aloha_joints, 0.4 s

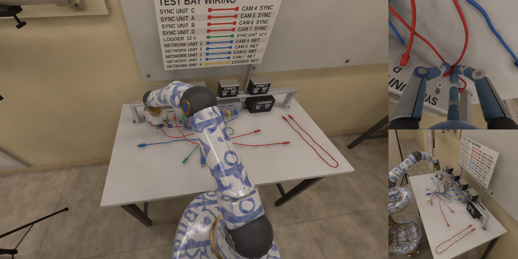R joints -14 52 19 76 -31 44 -57, 636 246 844, 26 0 -97, -20 98 -5, 5, tips 0 -15 146, 5 5 145, -6 6 144. Torso joints 504. Base. Head -8 50. Camera 16 140 1524, 64 -9 -77, -14 -99 0
[-0.248, 0.912, 0.336, 1.319, -0.549, 0.762, -0.988, 0.03, 0.000, -0.015, 0.146, 0.005, 0.005, 0.145, -0.006, 0.006, 0.144, 0.504, 0.000, 0.000, 0.000, -0.140, 0.872]

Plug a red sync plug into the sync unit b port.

[-0.253, 0.973, 0.361, 1.170, -0.506, 0.891, -1.021, 0.00, 0.000, 0.000, 0.139, -0.010, -0.006, 0.134, 0.008, -0.004, 0.134, 0.504, 0.000, 0.000, 0.000, -0.140, 0.872]
